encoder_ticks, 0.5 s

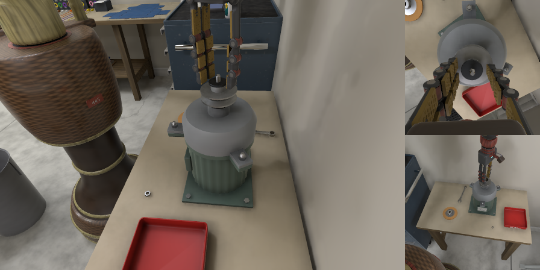R joints -1 24 27 75 0 53 -84, 688 9 1010, 1 0 -100, 100 -9 1, 46. Torso joints 254. Camera 881 -316 1191, -45 60 -66, 83 55 -6
2040,2321,2350,2905,2047,2654,1091,46,254

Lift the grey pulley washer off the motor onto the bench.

2040,2321,2350,2905,2047,2655,1091,28,254
